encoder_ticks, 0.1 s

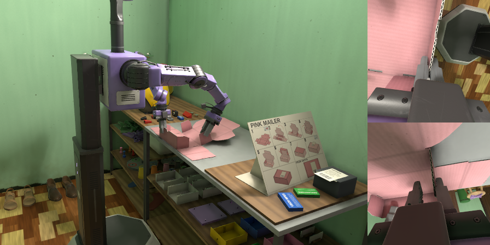R joints 91 -1 38 44 0 -100 57, 515 -80 69, -50 1 -87, 0 -100 -2, 28. L joints 91 42 54 126 -96 -56 14, 334 83 52, 0 -24 -97, -100 0 0, 7. Torso joints 778. Base. Camera -386 -1506 649, 45 84 -30, 89 -46 4
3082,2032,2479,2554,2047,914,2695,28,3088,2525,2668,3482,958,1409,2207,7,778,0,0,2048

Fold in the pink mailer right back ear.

3027,2001,2472,2474,2065,867,2701,24,3087,2525,2668,3481,959,1411,2203,0,778,0,0,2048
